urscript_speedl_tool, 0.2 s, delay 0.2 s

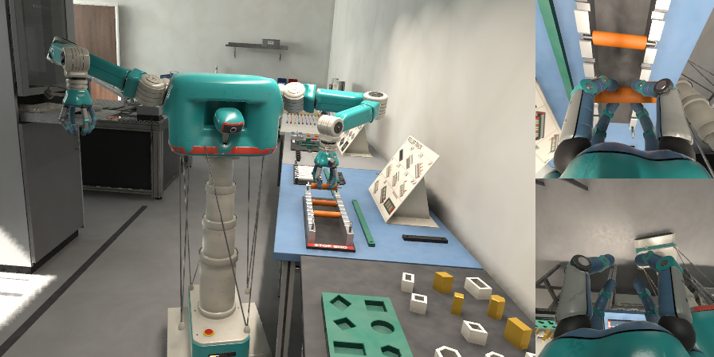R -573 255 1326, 0 100 -1, 68 1 73, 42, tips 0 -28 123, 28 0 123, 0 27 123, -27 0 123. L 226 428 1459, -1 100 0, -68 0 -74, 29, tips 0 21 122, 21 0 122, 0 -21 122, -21 0 122. Base. Camera 559, 2 27 96, 100 -6 0

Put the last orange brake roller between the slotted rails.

speedl(in_tool([-0.002, -0.002, 0.001, 0.00, 0.00, 0.00]), a=5) # right
rq_move(170) # right
set_thumb([0.000, 0.000, 0.000]) # right
set_index([0.000, 0.000, 0.000]) # right
set_middle([0.000, 0.000, 0.000]) # right
set_ring([0.000, 0.000, 0.000]) # right
speedl(in_tool([0.002, 0.001, 0.001, 0.00, 0.00, 0.00]), a=5) # left
rq_move(226) # left
set_thumb([0.000, 0.000, 0.000]) # left
set_index([0.000, 0.000, 0.000]) # left
set_middle([0.000, -0.006, 0.002]) # left
set_ring([-0.005, 0.000, 0.005]) # left
set_base([0.263, 0.005, -0.18])
